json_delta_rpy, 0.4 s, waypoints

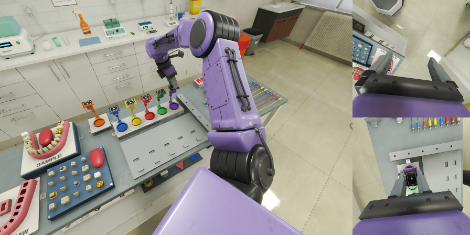R 499 -567 186, -19 -27 -94, -92 37 8, 30. L 380 448 343, 0 0 -100, 0 100 0, 94. Base. Head -53 48. Camera 98 -62 650, 40 -53 -75, -80 -61 0

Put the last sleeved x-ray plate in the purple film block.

{"right": {"position": {"x": -1.0, "y": -5.3, "z": -5.0}, "rotation": {"roll": -2.0, "pitch": -1.4, "yaw": 0.1}, "grip": 0.30}, "left": {"position": {"x": 0.1, "y": 0.1, "z": -0.1}}}
